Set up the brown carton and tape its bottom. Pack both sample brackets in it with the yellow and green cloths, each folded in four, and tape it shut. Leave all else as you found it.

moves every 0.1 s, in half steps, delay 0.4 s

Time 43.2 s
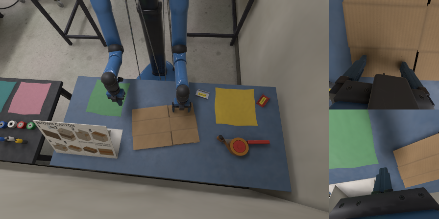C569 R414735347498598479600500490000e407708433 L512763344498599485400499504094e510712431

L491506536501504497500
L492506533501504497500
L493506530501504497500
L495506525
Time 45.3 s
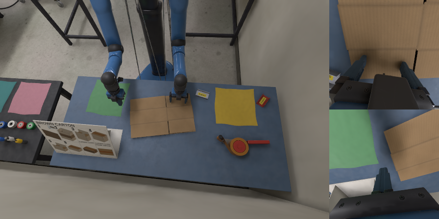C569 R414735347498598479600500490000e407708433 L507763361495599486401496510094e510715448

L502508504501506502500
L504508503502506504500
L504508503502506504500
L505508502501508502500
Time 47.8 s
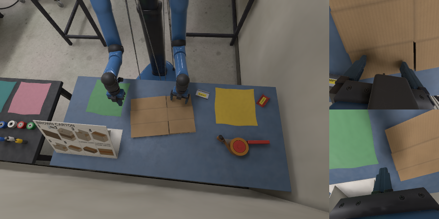C569 R414736347498598480600500490000e407708433 L509761361492599488404495528094e510715447

R475546521515500499500 L501488457512488505500
R474542520513502500500 L501488462509490504500
R479534517511502499500 L499488467507492505500
R486524512508500498500 L500492478506494504500
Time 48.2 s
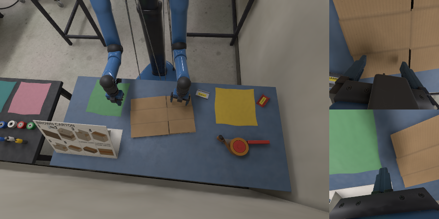C569 R411741349498599486600500490000e405708433 L508757356490599493403491523094e511713437

R491516509 L500496487505496502500
R496506504503500501500 L501498493
hold
hold
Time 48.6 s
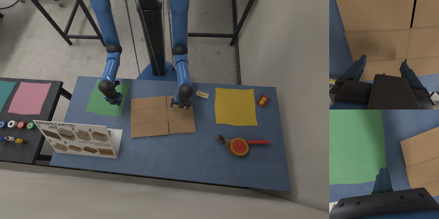C569 R405751354499600497599500490000e403709434 L509754347486599499402486513094e512709425

hold
B502499504
B508496514
B517491527
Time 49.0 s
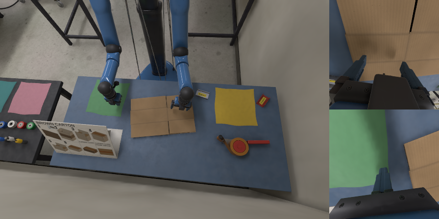C569 R404754355500600500599500490000e403709434 L508754344485599502402485510094e512708422

B523488537
B526487542
B525488540
B520490532
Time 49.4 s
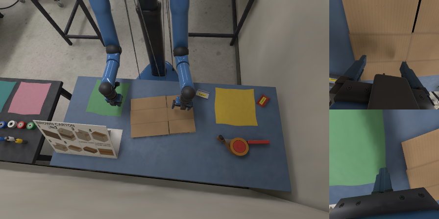C569 R406753352500600500600500493000e403709432 L511753344485599501401485508094e512708421

B512494520
hold
hold
hold
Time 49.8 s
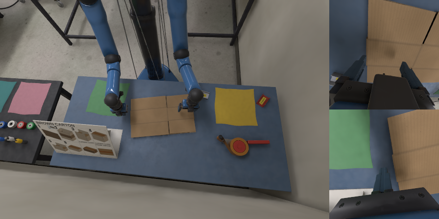C569 R416754335500600500600500505000e403709415 L521754340485599500401485495094e513708418

hold
hold
hold
hold
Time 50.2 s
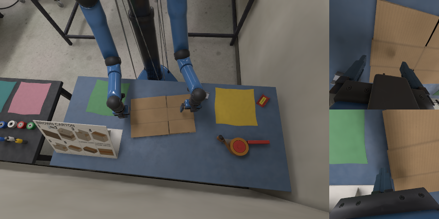C569 R419754333500600500600500507000e404708410 L524754340485599500401485493094e514708417

hold
hold
hold
R500504500 L500502500
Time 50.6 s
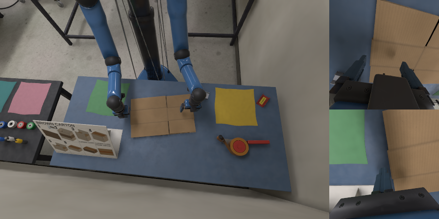C569 R419754333500600500600500507000e404709410 L524754340485599500401485493094e514708417

R500508500 L499506498
R500514500 L498512501
R503520501 L498516501
R503526501 L498518501499500498500
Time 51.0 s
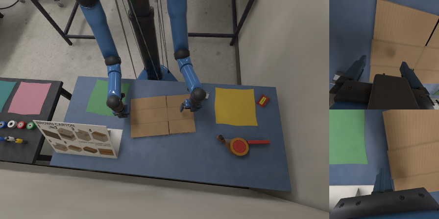C569 R419754333500600500600500507000e404709410 L524753340485599499401485493094e514708417

R503528501 L498520501
R503526501 L498520501
R503520501 L500518500
R500514500 L500512500499500498500
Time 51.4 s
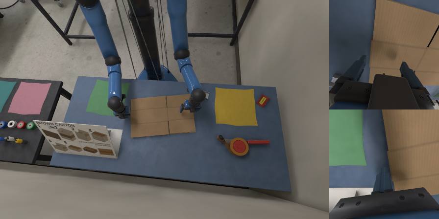C569 R419758333500600500600500507000e404709411 L524756340485599500401485493094e514708418

R500510500 L500506500
hold
hold
L500500500
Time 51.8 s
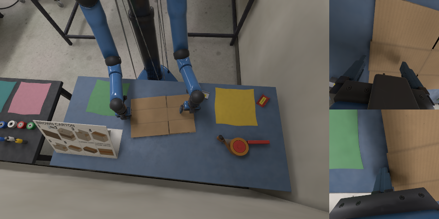C569 R420763333500600500600500507000e404709411 L523761340485599499401485493094e513708418

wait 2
L500500500
L500502500
L501504502
L501504502
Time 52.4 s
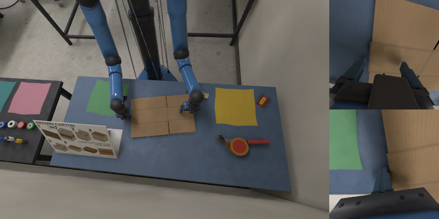C569 R420764333500600500600500507000e404709411 L523761340486599499401486493094e513709419

L500504500
L500504500
L498504501
L498504501500498500500
L500504500
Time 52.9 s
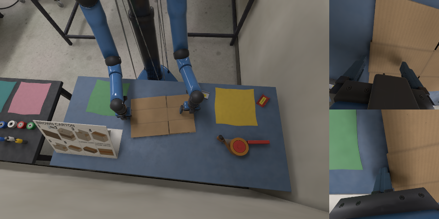C569 R420764333500600500600500507000e404709411 L523762340486599499401486493094e513709419

L500504500
L500504500
L500504500
L500506500
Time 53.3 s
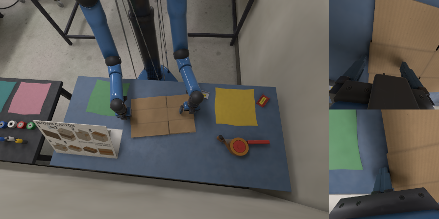C569 R420764333500600500600500507000e404709411 L523763340486599499401486493094e513709419

L500506500
L500500500
hold
hold
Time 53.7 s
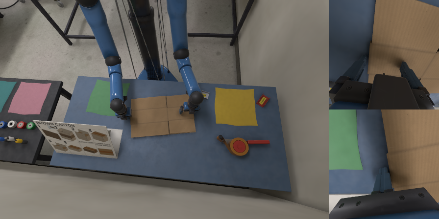C569 R420764333500600500600500507000e404709411 L523764340486599499401486492094e513709419

hold
hold
hold
R500502500
